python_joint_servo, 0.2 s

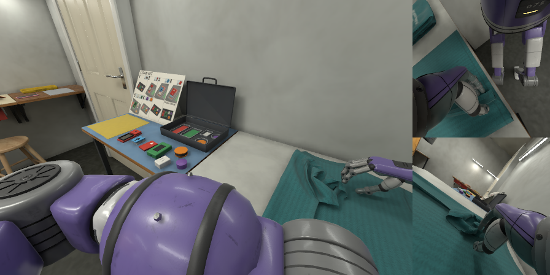R joints 8 64 46 68 126 -79 -79, 402 -565 37, 39 28 -88, 72 51 48, 30, tips 15 24 124, 21 70 125, 4 70 125, -13 70 122. L joints 119 -9 -88 122 88 -88 -13, 218 -106 32, 40 28 -87, 71 50 49, 30, tips 15 -24 125, 21 -69 126, 4 -70 125, -12 -70 122. Torso joints 293. Base. Head -19 29. Camera 207 -29 400, 83 -28 -49, -32 -95 0
right.servo_j([0.137, 1.119, 0.801, 1.183, 2.204, -1.371, -1.372])
right.gripper.move(0.030)
right.move_thumb(0.015, 0.024, 0.124)
right.move_index(0.021, 0.070, 0.125)
right.move_middle(0.004, 0.070, 0.125)
right.move_ring(-0.013, 0.070, 0.122)
left.servo_j([2.077, -0.160, -1.542, 2.136, 1.538, -1.532, -0.233])
left.gripper.move(0.030)
left.move_thumb(0.015, -0.024, 0.125)
left.move_index(0.021, -0.069, 0.126)
left.move_middle(0.004, -0.070, 0.125)
left.move_ring(-0.012, -0.070, 0.122)
torso.move(0.293)
base.move(0.000, 0.000, 0.000)
head.move(-0.325, 0.509)

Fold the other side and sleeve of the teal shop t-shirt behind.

right.servo_j([0.109, 1.128, 0.853, 1.192, 2.134, -1.407, -1.337])
right.gripper.move(0.036)
right.move_thumb(0.015, 0.020, 0.124)
right.move_index(0.021, 0.073, 0.125)
right.move_middle(0.004, 0.074, 0.125)
right.move_ring(-0.013, 0.074, 0.122)
left.servo_j([2.047, -0.142, -1.522, 2.145, 1.543, -1.499, -0.245])
left.gripper.move(0.035)
left.move_thumb(0.015, -0.021, 0.125)
left.move_index(0.021, -0.073, 0.126)
left.move_middle(0.004, -0.073, 0.125)
left.move_ring(-0.012, -0.073, 0.122)
